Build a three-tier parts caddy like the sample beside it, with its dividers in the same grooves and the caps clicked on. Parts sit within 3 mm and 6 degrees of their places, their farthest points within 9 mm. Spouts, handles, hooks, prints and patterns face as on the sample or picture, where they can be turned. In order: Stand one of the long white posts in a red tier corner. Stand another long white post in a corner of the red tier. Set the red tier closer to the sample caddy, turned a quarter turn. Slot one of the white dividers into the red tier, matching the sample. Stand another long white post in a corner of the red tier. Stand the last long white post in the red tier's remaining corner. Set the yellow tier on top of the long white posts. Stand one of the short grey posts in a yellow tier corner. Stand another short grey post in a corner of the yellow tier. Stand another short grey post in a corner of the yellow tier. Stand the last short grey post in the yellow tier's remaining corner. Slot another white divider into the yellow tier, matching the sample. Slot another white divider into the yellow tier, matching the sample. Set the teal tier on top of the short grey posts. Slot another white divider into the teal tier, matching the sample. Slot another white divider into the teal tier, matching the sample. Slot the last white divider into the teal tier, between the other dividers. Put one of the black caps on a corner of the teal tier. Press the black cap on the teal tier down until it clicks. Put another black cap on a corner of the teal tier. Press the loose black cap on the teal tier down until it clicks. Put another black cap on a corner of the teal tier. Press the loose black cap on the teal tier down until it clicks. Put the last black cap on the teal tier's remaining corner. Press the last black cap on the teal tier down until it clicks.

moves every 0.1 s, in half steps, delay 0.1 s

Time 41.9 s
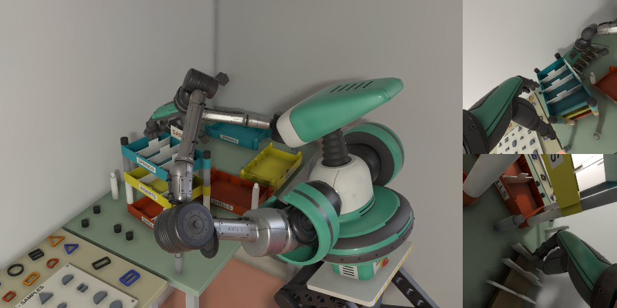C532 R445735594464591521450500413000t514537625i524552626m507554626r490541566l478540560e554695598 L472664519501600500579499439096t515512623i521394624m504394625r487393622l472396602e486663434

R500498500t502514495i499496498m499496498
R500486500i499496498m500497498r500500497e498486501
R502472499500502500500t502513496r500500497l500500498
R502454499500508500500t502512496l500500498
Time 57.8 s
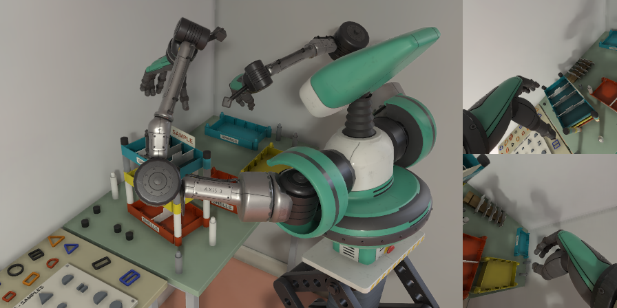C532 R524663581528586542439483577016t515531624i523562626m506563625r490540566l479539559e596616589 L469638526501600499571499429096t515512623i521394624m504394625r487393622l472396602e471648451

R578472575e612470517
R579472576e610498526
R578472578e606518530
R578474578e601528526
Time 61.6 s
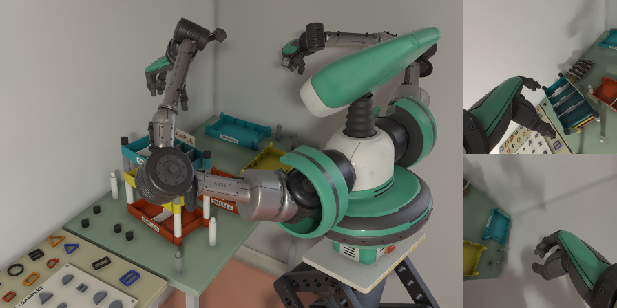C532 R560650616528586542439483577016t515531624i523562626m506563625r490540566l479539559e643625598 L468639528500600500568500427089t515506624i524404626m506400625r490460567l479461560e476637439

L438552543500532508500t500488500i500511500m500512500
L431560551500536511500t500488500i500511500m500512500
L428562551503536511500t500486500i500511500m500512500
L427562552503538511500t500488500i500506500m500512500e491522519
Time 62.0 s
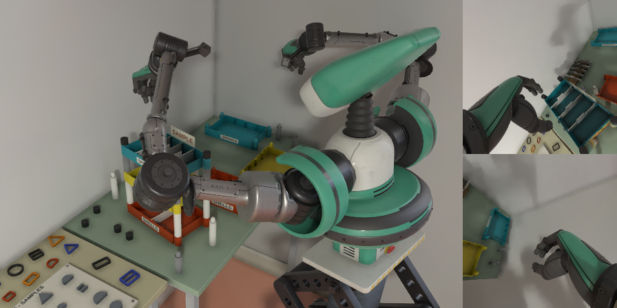C532 R560650616529586542439483577016t515531624i523562626m506563625r490540566l479539559e643625598 L455650537494600500550503413059t515491624i524419626m506416625r490460567l479461560e474642442

L427560552502538510500t500491500i500505500m500505500e491518524
L428560554500538511500t500497500i500504500m500505500
L427560552502538513500t500498500i500503500
L427562552502538513500t500496499i500503499m500503499r500500499
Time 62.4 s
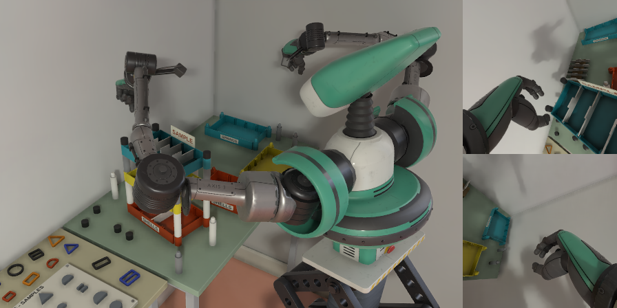C532 R560650616528586542439483577016t515531624i523562626m506563625r490540566l479539559e643625598 L440662547488599503525506403041t515482624i524426626m506425625r490460567l479461560e472646449

L428564551503538511500t500501500i500500499m501501500
L432568549503538511500t499500500i500499500
L438574546503538511500t500500501
L448584539500538511500t500499500
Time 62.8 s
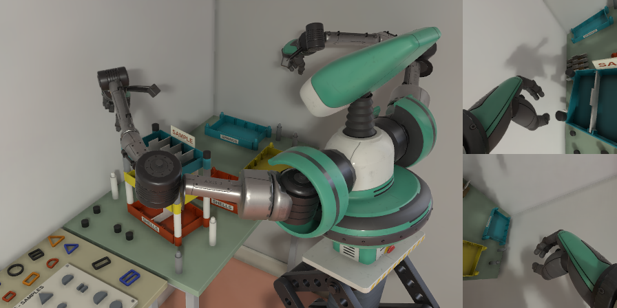C532 R560650616528586542439483577016t515531624i523562626m506563625r490540566l479539559e643625598 L427674556483598508502508400039t515481624i524427625m507426625r490460566l479461560e471651458

L459594530500538511500e505534559
L471600519502536513500i500501500e503538549
L481602512502536513500e506540541
L490604505502536510500
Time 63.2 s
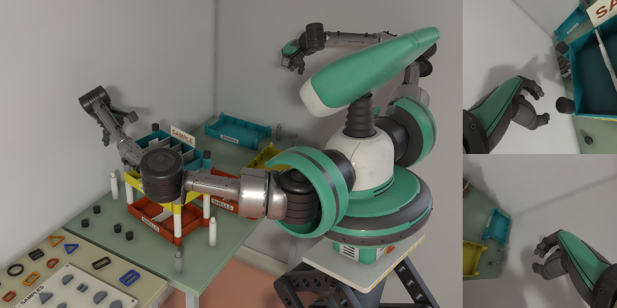C532 R560650616528586542439483577016t515531624i523562626m506563625r490540566l479539559e643625598 L417695563478596514472508404038t515480624i524426625m507426625r490460566l479461560e472660473

L496596502502534510500
L499574501502522507500
L500548500500512503500
L501522499
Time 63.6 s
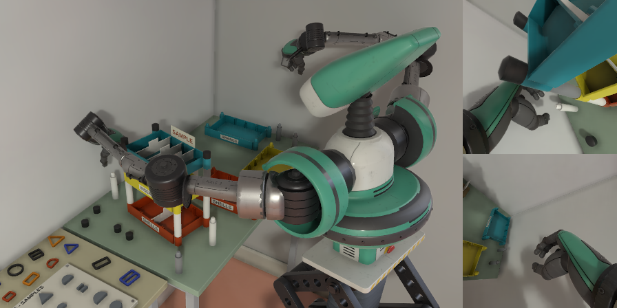C532 R560650616529586542439483577016t515531624i523562626m506563625r490540566l479539559e643625598 L416711564476595520454507411038t515480624i524427625m507426625r490460566l479461560e474666477

hold
hold
hold
hold
hold
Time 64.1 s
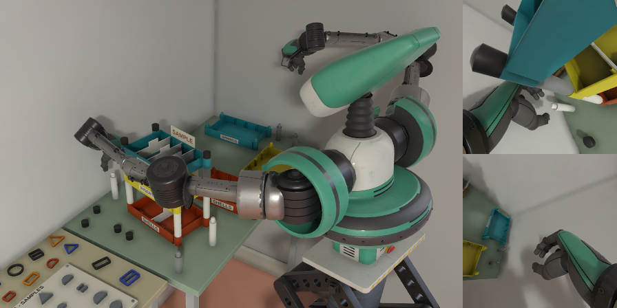C532 R560650616529586542439483577016t515531624i523562626m506563625r490540566l479539559e643625598 L417714564476595520452506412038t515480624i524427625m507426625r490460566l479461560e474667479

L499498499
hold
hold
L501510501
L503520503
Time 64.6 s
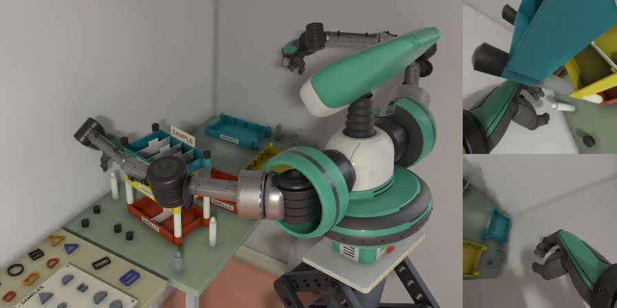C532 R560650616529586542439483577016t515531624i523562626m506563625r490540566l479539559e643625598 L416715564476595520452506412038t515480624i524427625m507426625r490460566l479461560e474667479

L503518500
hold
L501500499501500501500
hold
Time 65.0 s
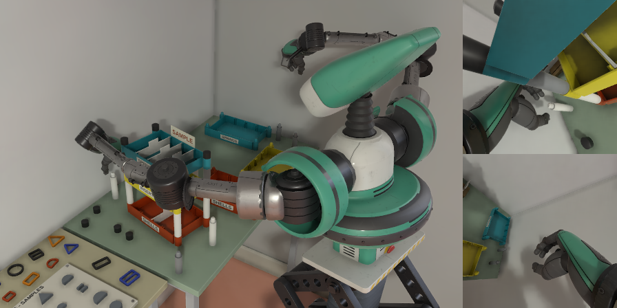C532 R560650616529586542439483577016t515531624i523562626m506563625r490540566l479539559e643625598 L417717564476595520452506412038t515480624i524427625m507426625r490460566l479461560e474668479

L500500500
hold
hold
L500516500t500498500i500503500m500503500
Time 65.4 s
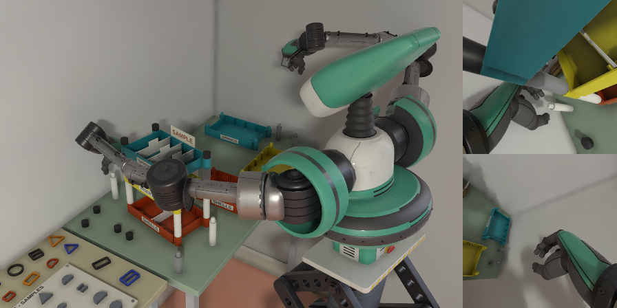C532 R560650616529586542439483577016t515531624i523562626m506563625r490540566l479539559e643625598 L417717564476595520452507412038t515480624i524427625m507426625r490460566l479461560e474669478

L500534500t500496500i500505500m500505500
L500544500t500496500i500505500m500505500
L500540500t500496500i500505500m500505500
L500532500t500496500i500505500m500505500
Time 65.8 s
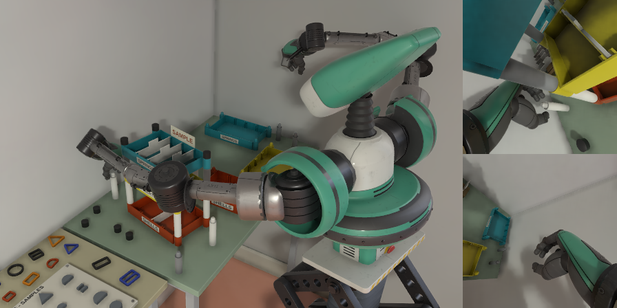C532 R560650616529586542439483577016t515531624i523562626m506563625r490540566l479539559e643625598 L417724564476595520452507412030t515476624i524432625m507431625r490460566l479461560e475671479

L503526500t500496500i500505500m500505500
L501514499t500496500i500505500m500505500
Lt500496500i500505500m500505500
Lt500496500i500505500m500505500
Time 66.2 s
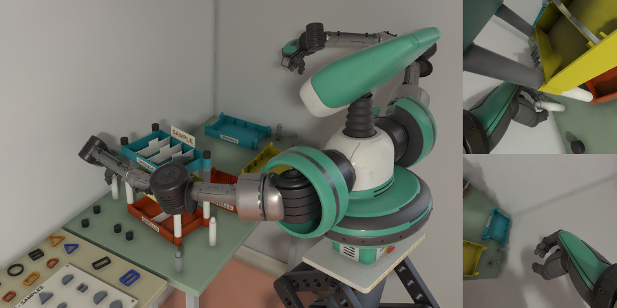C532 R560650616529586542439483577016t515531624i523562626m506563625r490540566l479539559e643625598 L417728564476595520452507412019t515472624i524438625m507438625r490460566l479461560e476673481

Lt500496500i500505500m500505500
L500500500t500499500i500501500m500501500
L500498500t500494499i499502499m499502499l500500499
L500484500t501490497i499503498m499504497r500500497l500500498
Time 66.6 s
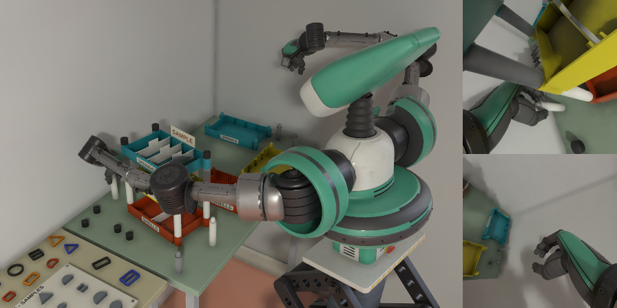C532 R560650616528586542439483577016t515531624i523562626m506563625r490540566l479539559e643625598 L417728564476595520452507412015t515471625i524441626m507440626r490460566l479461559e476673481

L500466500t501488496i499505498m499505497l501500497
L500442500500502500500r500500497
L501424501500504500500t501489497i499507498m500506498r500500497l501499497e491462495
L504406504500506500500r500500497e493454499
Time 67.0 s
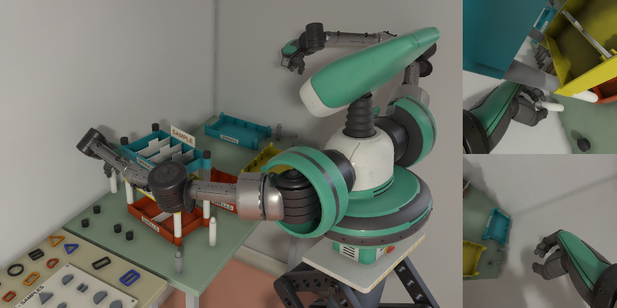C532 R560650616529586542439483577016t515531624i523562626m506563625r490540566l479539559e643625598 L417720564476595520452507413013t515469624i524441625m506441625r490460563l479461557e475671479

L509396508500506500500t500489497r500500497l500500498e497450506
L519396521500506500500r500500497l500500498e502454515
L528404534500506500500e508456527
L540424548499506499500t501488497r500499498l500499498
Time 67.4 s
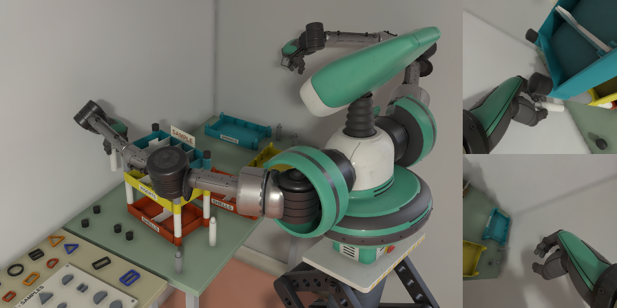C532 R560650616529586542439483577016t515531624i523562626m506563625r490540566l479539559e643625597 L419700567477595522448507415013t515469624i524442625m506441625r490460559l479460554e474662480

L550438560499506499500
L559456571500506500500
L567468578r499499499l500499499
L574478577500506500500
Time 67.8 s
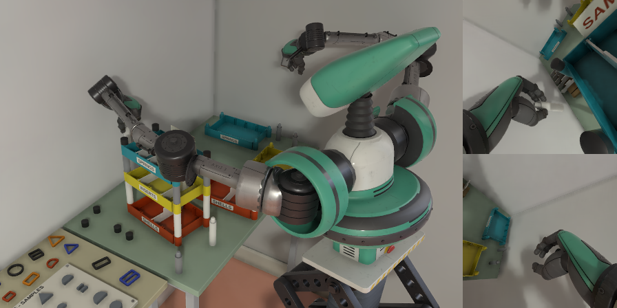C532 R560650616529586542439483577016t515531624i523562626m506563625r490540566l479539559e643625598 L431688582478595522445506417013t515469624i524442625m506441625r490459558l479459552e478655491

L583482572500506500500
L593490562501506501500r500499499e503496508
L599496549501506501500e494502489
L604502532500506500500e488504481
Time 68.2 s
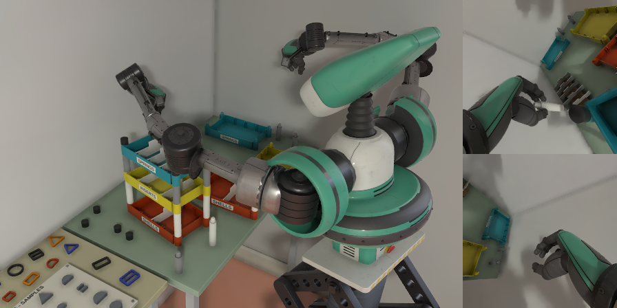C532 R560650616529586542439483577016t515531624i523562626m506563625r490540566l479539559e643625598 L447686594478595523441506419013t515469624i524442625m506441625r490458557l478459551e481654495

L608510519501506499500e485510475
L612512509501508499500e485508472
L612514503501508499500e488506475
L613518499500506500500
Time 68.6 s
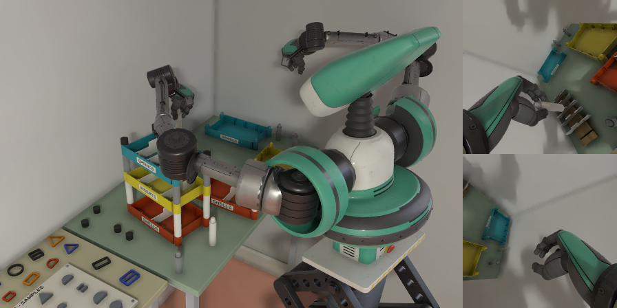C532 R560650616529586542439483577016t515531624i523562626m506563625r490540566l479539559e643625598 L472688598479595524437506422013t515469624i524442625m506441625r490458556l478459551e477656489

L613516499500506500500
L613514499500506500500
L613516499500508497500
L612516494501508499500e503494506
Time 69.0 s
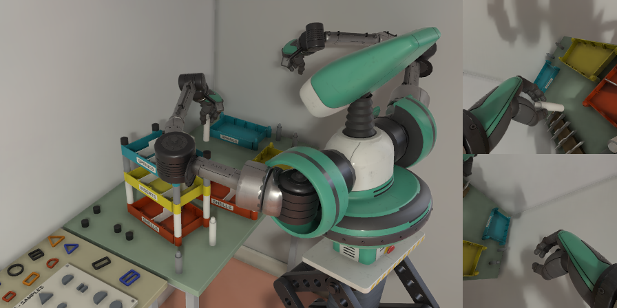C532 R560650616529586542439483577016t515531624i523562626m506563625r490540566l479539559e643626598 L495691598480595525434506425013t515469624i524442625m506441625r490458556l478459551e477656488

L611516489500506500500
L610512476500506500500
L606512462499506499500
L597510448500506500500e495490487
